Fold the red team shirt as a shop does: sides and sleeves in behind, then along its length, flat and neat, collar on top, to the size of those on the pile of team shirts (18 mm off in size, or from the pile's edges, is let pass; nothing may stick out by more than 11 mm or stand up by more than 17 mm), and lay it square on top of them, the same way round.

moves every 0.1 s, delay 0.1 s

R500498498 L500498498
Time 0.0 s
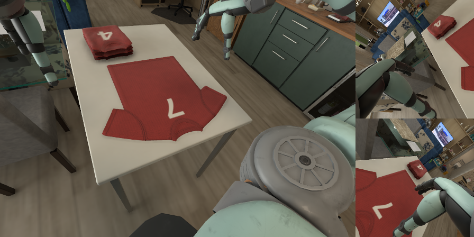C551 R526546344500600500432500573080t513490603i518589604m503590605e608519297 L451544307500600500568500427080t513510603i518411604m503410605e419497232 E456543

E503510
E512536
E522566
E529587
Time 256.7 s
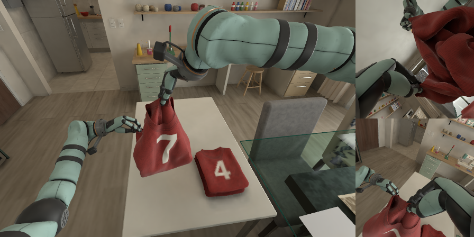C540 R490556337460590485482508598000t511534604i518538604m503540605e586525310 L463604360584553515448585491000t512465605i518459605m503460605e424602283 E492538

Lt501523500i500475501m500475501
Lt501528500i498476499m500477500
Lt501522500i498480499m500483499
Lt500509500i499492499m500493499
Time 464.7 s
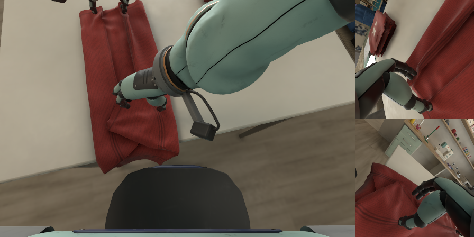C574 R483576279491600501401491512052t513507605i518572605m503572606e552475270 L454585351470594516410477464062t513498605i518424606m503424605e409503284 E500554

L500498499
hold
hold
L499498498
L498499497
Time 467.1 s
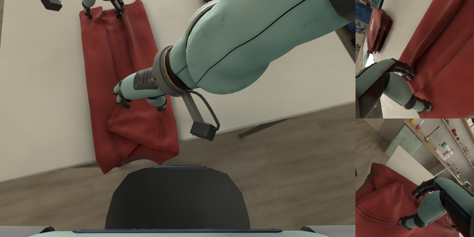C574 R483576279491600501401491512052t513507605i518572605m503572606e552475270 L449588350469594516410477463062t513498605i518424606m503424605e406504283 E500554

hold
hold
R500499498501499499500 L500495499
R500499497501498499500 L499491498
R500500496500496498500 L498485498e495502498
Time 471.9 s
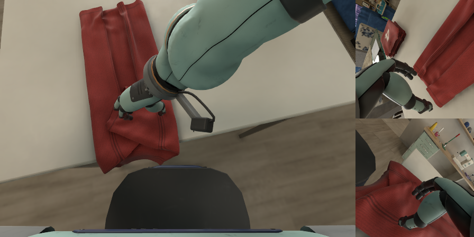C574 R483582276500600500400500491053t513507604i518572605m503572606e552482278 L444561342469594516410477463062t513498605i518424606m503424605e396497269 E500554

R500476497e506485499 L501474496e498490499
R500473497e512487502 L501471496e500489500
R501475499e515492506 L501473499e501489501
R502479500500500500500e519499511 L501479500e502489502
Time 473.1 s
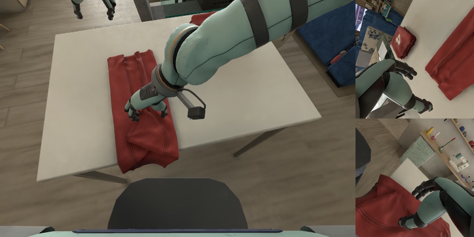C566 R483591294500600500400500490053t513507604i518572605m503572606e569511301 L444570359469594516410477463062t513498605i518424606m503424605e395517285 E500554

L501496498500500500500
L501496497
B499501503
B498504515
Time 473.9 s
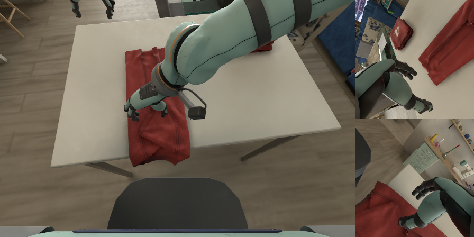C566 R482590293500600500400500490053t513507604i518572605m503572606e571510299 L444569358469594516410477463062t513498605i518423606m503424605e397516287 E500554

B492511546
B495508531
hold
hold
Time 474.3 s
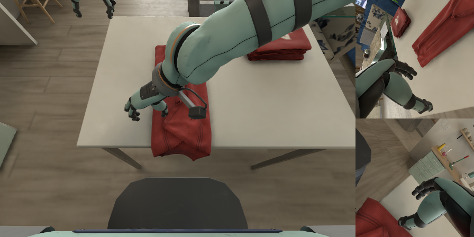C566 R483591294500600501400500490053t513507604i518572605m503572606e571510301 L445569359470594516410477463062t513498605i518424606m503424605e396517286 E500554

hold
hold
hold
hold
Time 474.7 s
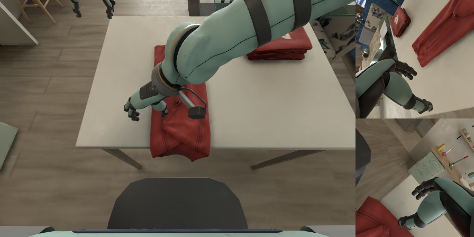C566 R483590293500600501400500490053t513507604i518572605m503572606e569510300 L444569359469594516410477463062t513498605i518424606m503424605e395516285 E500554

hold
hold
hold
L502498499
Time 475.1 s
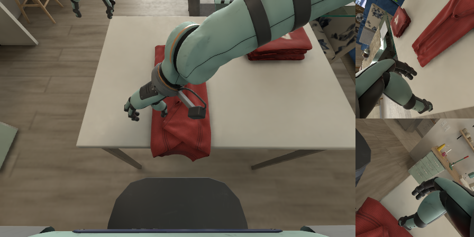C566 R483590293500600501400500490053t513507604i518572605m503572606e569510300 L444569359469594516410477463062t513498605i518424606m503424605e395517285 E500554

L507498499501502497500
L516498500502505493500
L526498501502507489500e505508508
L536496503503509484500e506509508
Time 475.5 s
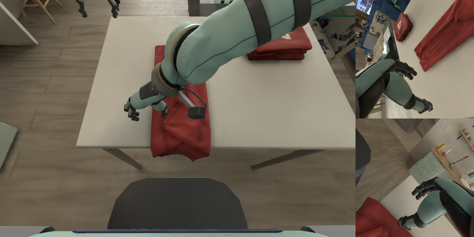C566 R483590293500600501400500490053t513507604i518572605m503572606e569510301 L449569359477595519407484467062t513498605i518424606m503424605e395518286 E500554

L544493504506509479500e506512510
L550489506508508475500e506514510
L551483509509506471500e507517511
L549477513510502468500e507523512
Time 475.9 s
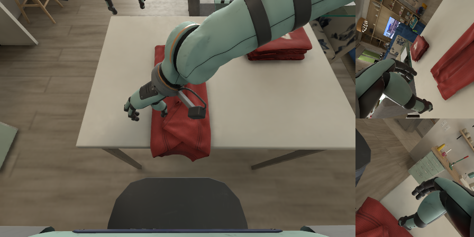C566 R483590293500600501400500490053t513507604i518572605m503572606e569510300 L470566362511595529404518479062t513498605i518423606m503424605e397521289 E500554

L543473518511496466500e507526512
L533472525510490466500e508527511
L520476531507483469500e508530510
L506485535503476472500e508535510
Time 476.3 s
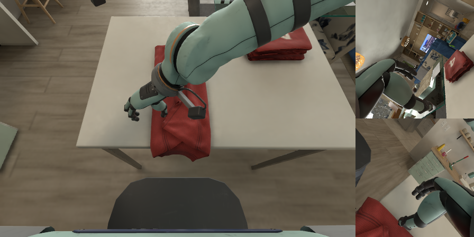C566 R483591293500600501400500490053t513507604i518572605m503572606e569510300 L488553375552572547430567475062t513498605i518423606m504424605e401533295 E500554

L493499537497471477500e508537508
L482516536490469483500
L476533530484469489500e509537505
L475547520479471494500e509537503
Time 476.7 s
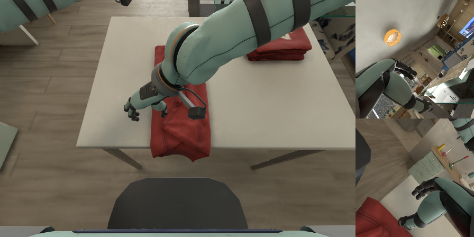C566 R483591293500600501400500490053t513507604i518572605m503572606e569510300 L481559391546566560468575442062t513498605i518423606m504424605e404547297 E500554

L477557507474476500500e509533502
L482555496473482507500e510526501
L488546487476489514500e512519503
L492534482479496517500e512512504
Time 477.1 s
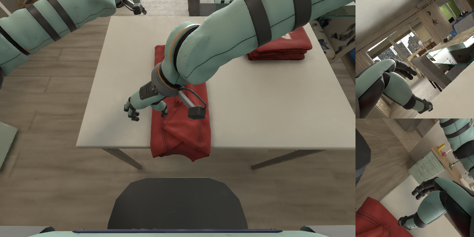C566 R483590293500600501400500490053t513507604i518572605m503572606e569510300 L472583390524588540483545412062t513498605i518423606m504424605e407558297 E500554

L495526479480500517500e511508504
L497519478483503515500e510505504
L499514480486505512500e509504503
L500509484489505509500e508503503
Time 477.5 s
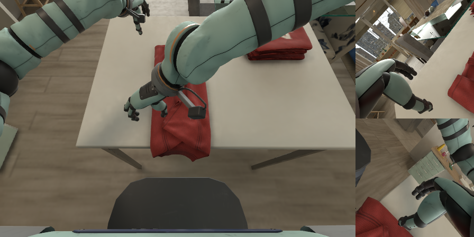C566 R483590293500600501400500490053t513507604i518572605m503572606e569510300 L470593382507598518474519405062t513498605i518423606m504424605e409560298 E500554

L500505489492503506500e506502502
L500502494
L500499497
hold
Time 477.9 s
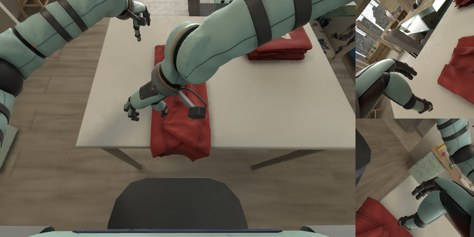C566 R483590293500600501400500490053t513507604i518572605m503572606e569510300 L470596378500600509470508405062t513498605i518423606m504424605e411561298 E500554

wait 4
L499498499
hold
hold
hold
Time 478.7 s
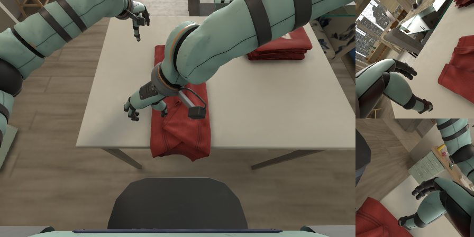C566 R483590293500600501400500490053t513507604i518572605m503572606e569510300 L469596378500600509470508405062t513498605i518423606m504424605e411561298 E500554

R502499501500501500500t500496500i500504500m500504500
R504499504500503500500
R506499508500506500500
R508499512501508500500
R510499516501511501500
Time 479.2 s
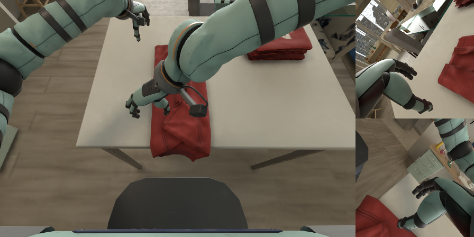C566 R484590296500600500400500495059t513503605i518576605m503576606e570509300 L469596378500600509470508405062t513498605i518423606m504424605e411561298 E500554

R512500519501513501500
R513500522501514500500
R513500524501515500500
R513501524501516500500
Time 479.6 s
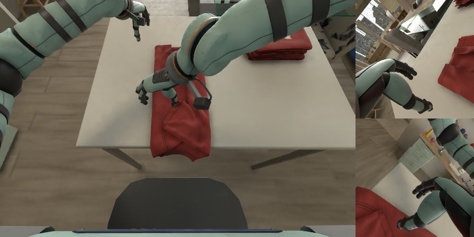C566 R489591306499600502401499517060t513503605i518576605m503576606e576508298 L469596378500600509470508405062t513498605i518423606m504424605e411561298 E500554

R512501524501516500500
R511501524501515501500
R511501524501515501500
R511501524501515500500
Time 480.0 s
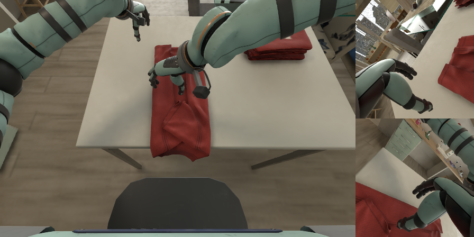C566 R495592317499600502408498540060t513503605i518576605m503576606e580511298 L469596378500600509470508405062t513498605i518423606m504424605e411561298 E500554

R511502524501515500500
R510502524502515500500
R509502524502515500500
R508502524501515500500
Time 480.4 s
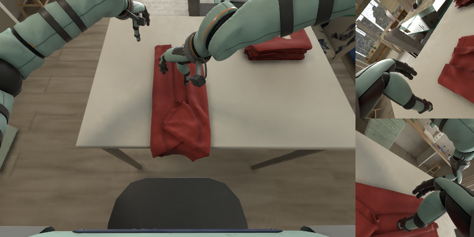C566 R499593329499600504420497559060t513503605i518576605m503576606e582515299 L469596378500600509470508405062t513498605i518423606m504424605e411561298 E500554

R508503524501515500500
R507503524501515501500e493505504
R506503524501515501500e492504504
R506503525501515500500e492507505
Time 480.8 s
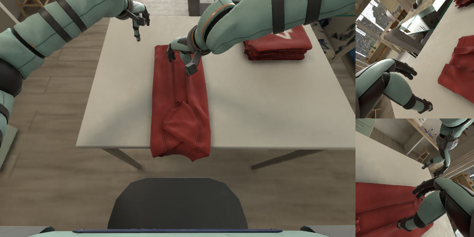C566 R502595339499600504433496574060t513503605i518576605m503576606e580516300 L469596378500600509470508405062t513498605i518423606m504424605e411561298 E500554

R506503526501515500500e490509506
R505504528501515501500
R505505530501514501500
R505507531501514500500
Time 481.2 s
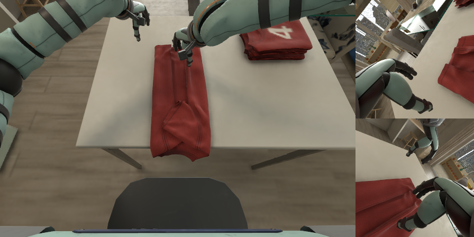C566 R504598353500600505454496589060t513503605i518576605m503576606e575520303 L469596378500600509470508405062t513498605i518423606m504424605e411561298 E500554

R505508531501514500500
R504509529501514501500
R504511527501514501500
R504513523501514501500
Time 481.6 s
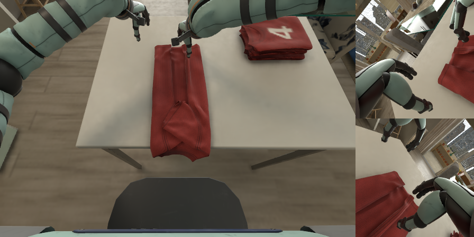C566 R506601365500600505472496596060t513503605i518576605m503576606e570525305 L469596378500600509470508405062t513498605i518423606m504424605e411561298 E500554

R503515518501514501500e479516505
R501517512501512501500
R500519506501509500500
R501522502
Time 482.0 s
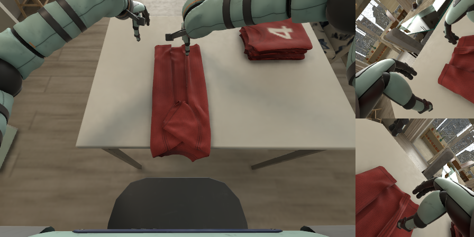C566 R507610374500600505494495600060t513503605i518576605m503576606e561533307 L469596378500600509470508405062t513498605i518423606m504424605e411561298 E500554

R501523500501501500500
R500519499
R501512499
R500505498
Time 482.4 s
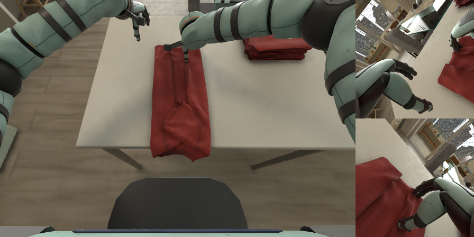C566 R507619375500600505496495600060t513503605i518576605m503576606e559539308 L469596378500600509470508405062t513498605i518423606m504424605e411561298 E500554

R500501498
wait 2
Rm500501499
hold
R500498498
hold
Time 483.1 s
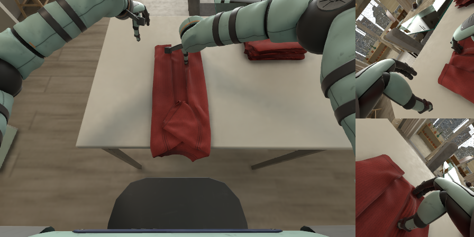C566 R507620374500600506496494600061t513503604i518576605m503577605e559540308 L469596378500600509470508405062t513498605i518423606m504424605e411561298 E500554

Rm501500500
hold
Rm500500501
hold
R500500499
R500502499
R500502498
